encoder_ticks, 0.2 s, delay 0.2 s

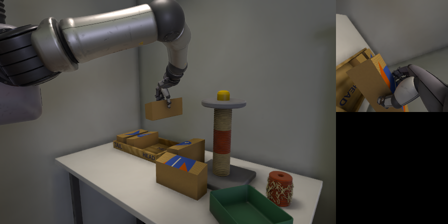R joints 114 39 52 83 -29 -33 -71, 592 -66 970, 26 10 -96, 23 96 16, 50, tips 13 8 105, 18 70 105, 4 71 105, -11 72 102. Torso joints 759. Base. Camera -92 -625 1090, 77 61 -17, 62 -79 -1
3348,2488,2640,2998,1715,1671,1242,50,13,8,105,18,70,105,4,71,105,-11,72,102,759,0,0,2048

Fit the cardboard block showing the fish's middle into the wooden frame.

3151,2392,2717,2896,1727,1699,1084,36,13,24,103,18,63,105,4,66,105,-10,68,102,759,0,0,2048
